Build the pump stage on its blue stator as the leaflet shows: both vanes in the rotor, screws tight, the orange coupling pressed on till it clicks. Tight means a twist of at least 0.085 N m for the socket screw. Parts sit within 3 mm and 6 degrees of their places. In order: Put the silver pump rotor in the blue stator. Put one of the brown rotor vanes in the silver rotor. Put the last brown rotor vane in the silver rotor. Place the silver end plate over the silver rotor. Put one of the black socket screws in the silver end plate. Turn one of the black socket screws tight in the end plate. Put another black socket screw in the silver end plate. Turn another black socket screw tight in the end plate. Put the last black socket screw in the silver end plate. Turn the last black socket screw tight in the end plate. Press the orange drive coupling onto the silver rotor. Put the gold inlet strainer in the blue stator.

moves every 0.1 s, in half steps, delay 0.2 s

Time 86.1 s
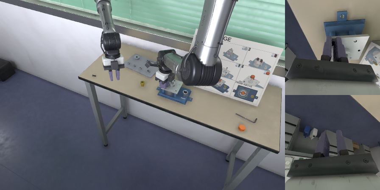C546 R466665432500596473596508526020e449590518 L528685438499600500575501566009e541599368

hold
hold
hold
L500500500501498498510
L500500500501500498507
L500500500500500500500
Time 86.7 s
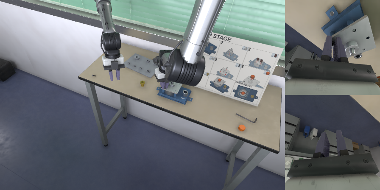C546 R466665432500596473596507526020e449590518 L528685438499600499596501527009e531597368

hold
hold
L500500500
L500500500500474500500
L500500500502428501500
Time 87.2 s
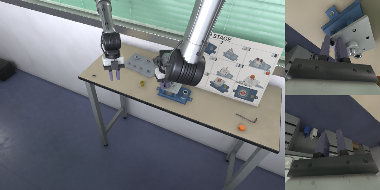C546 R466665432500596473596507526020e449590518 L528685438500600499596500527016e531597368

L502500501502392501500
L502500499500380500500
L500500500500378500500
L500500500500378500500
L500500500500378500500
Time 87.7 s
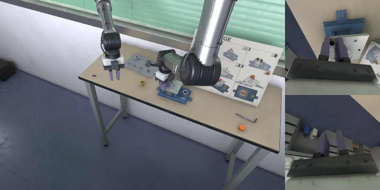C546 R466665432500596473596507526020e449590518 L528685438500600500561500579016e545599369

L500500500500378500500
L500500500499378502500
L502500501498378501500
L502500501498378499500
L500500500500378500500
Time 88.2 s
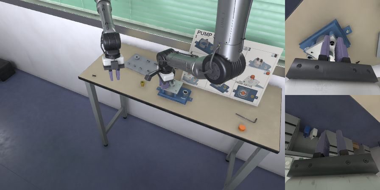C546 R466665432500596473596507526020e449590518 L528685438500600500458500591016e566601376

L500500500499378502500
L500500500499378502500
L499500502500378500500
L498500501500378500500
L499500502500378500500
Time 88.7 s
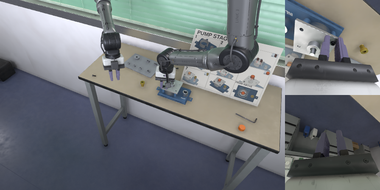C546 R466665432500596473596507526020e449590518 L528685438500600500400500506016e582599391

L499500502499380502500
L500500500499380502500
L500500500500378500500
L500500500500378500500e512476578
L500498500500380500500
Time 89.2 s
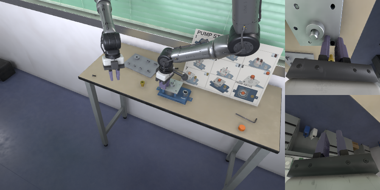C546 R466665432500596473596507526020e449590518 L528685438500600500448500415016e591595409

L500498500500380500500
L499500502500378500500
L498500501498378499500
L498500499498378499500
L500500500500404500500e475472566
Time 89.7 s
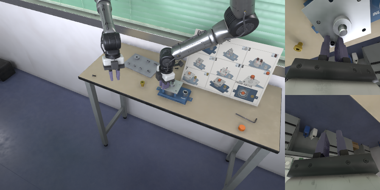C546 R466665432500596473596507526020e449590518 L528685438500600501551501414016e592587431

L502500501500450500500
hold
hold
hold
hold
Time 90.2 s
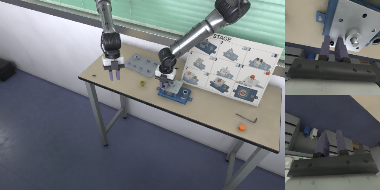C546 R466665432500596473596507526020e449590518 L529685438500600500593500463016e587582444

L500500500500500500484
hold
hold
hold
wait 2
L500500500500508500500
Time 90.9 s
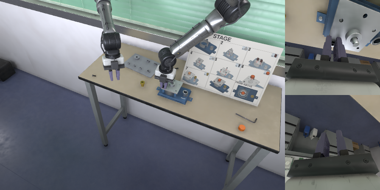C546 R466665432500596473596507526020e449590518 L528685438500600500593500463009e587582444

L500500500500546500500
L498500499500586500500
L498500499500610500500
L498500499500614500500
L498500499500614500500e513532410
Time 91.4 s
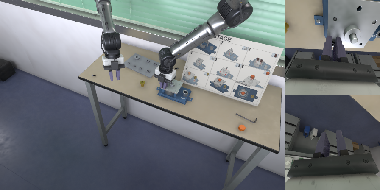C546 R466665432500596473596507526020e449590518 L528685438500600500578500437009e589584439

L498500499499614502500
L498500501499616502500
L498500501500616500500
L498500501500614500500
L498500501500614500500
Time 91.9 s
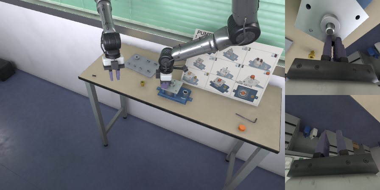C546 R466665432500596473596508526020e449590518 L528685438500600500488500401009e592592417

L499500502500614500500
L499500502500614500500
L499500502500614500500
L499500502500614500500
L499500502500614500500
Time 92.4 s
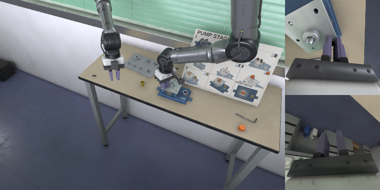C546 R466665432500596473596508526020e449590518 L528685438500600499409500458009e586597399

L499500502500614500500e447510437
L499500502500614500500
L499500502501606498500
L501500502501568498500
L501500502500526500500
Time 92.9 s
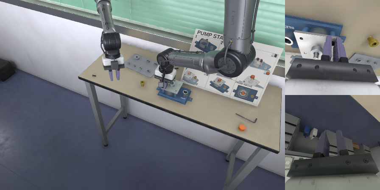C546 R466665432500596473596508526020e449590518 L528685438499600499416500555009e574600383

L501500502500504500500
hold
hold
L502500501500498500510
L502500501500498500507
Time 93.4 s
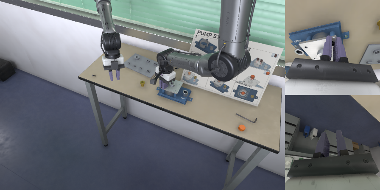C546 R466665432500596473596508526020e449590518 L528685438500600499437500578009e570601379

hold
hold
L498500499500492500500
L498500499502462501500
L500500500502428501500
L502500501500408500500
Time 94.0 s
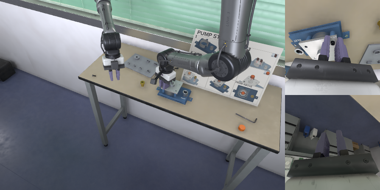C546 R466665432500596473596508526020e449590518 L528685438500600499436500577016e570601380

L500500500500404500500
L498500499500404500500
L500500500500412500500
L500500500498442499500
L500500500
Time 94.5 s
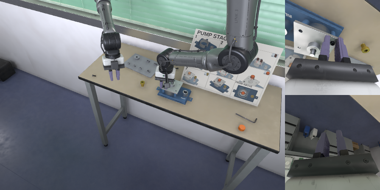C546 R466665432500596473596507526020e449590518 L528685438500600500401500513016e580599389

hold
hold
L502500501500500500484
L500500500
hold
hold
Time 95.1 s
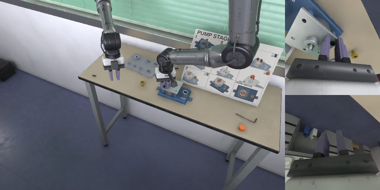C546 R466665432500596473596507526020e449590518 L528685438500600500401500487016e583599393

hold
hold
L500500500500508500500
L500500500500546500500
L500500500500586500500
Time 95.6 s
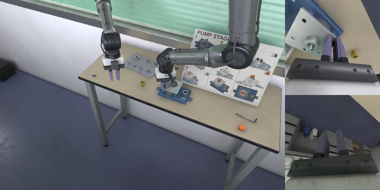C546 R466665432500596473596507526020e449590518 L528685438500600500401500487009e583599393

L500500500500608500500
L500500500500612500500
L500500500500614500500
L500500500500614500500
L500500500500616500500
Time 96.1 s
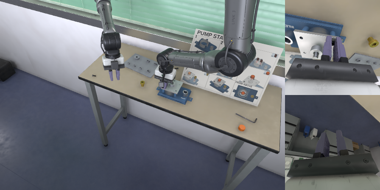C546 R466665432500596473596508526020e449590518 L528685438500600499416500553009e575600384

L500500500500616500500
L498500501501614498500
L498500501501614498500
L498500501501614498500
L498500501502606501500
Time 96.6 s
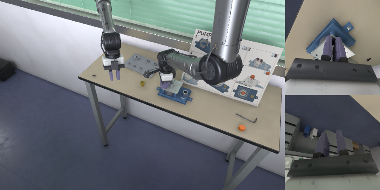C546 R466665432500596473596508526020e449590518 L528685438500600499501501600009e559601373

L499500502500570500500
hold
L500498500500504500500
hold
hold
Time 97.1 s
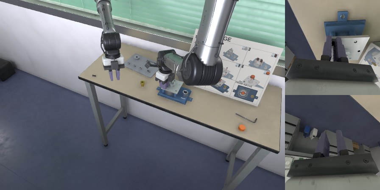C546 R466665432500596473596508526020e449590518 L528685438500600499566501575009e544599369

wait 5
L500496500500500500510
L500496500500500500507
hold
hold
hold
hold
L500502500
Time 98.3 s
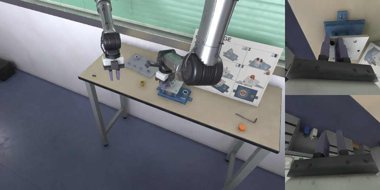C546 R466665432500596473596507526020e449590518 L528685438500600500566500575019e544599369

hold
hold
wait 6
L500502500
hold
hold
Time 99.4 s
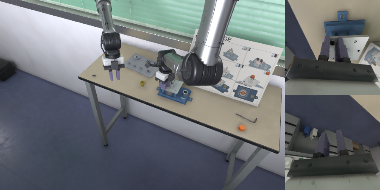C546 R466665432500596473596507526020e449590518 L528685438500600500566500575016e544599369

hold
R487512517503488503500 L499486502506482502500
R473524536506474508500 L499470502513464506500
R454538560511456511500 L499454504523442508500
R444548576513442512500 L498444506529428508500
R435554586515434513500 L496438505534420505500
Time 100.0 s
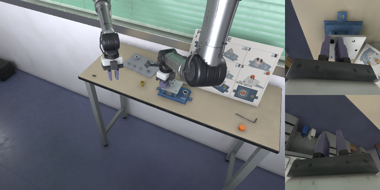C546 R463667435500597475594509534020e445589519 L528682438498600504556498583016e548599367

R434554588515432513500 L495438505535420501500
R435554586516432511500 L499446504532434498500
R435554586516432509500 L499460504523452498500
R434554588517432505500 L497478503515472500500
R437552584516434502500
